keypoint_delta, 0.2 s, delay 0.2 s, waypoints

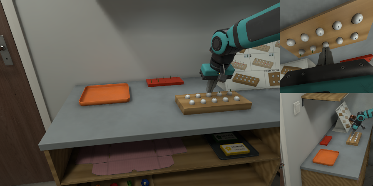R 291 302 650, 0 94 34, -100 0 -1, 1. Camera 1155, -1 43 90, 100 3 0

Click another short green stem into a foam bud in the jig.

R500504500512500501486499500
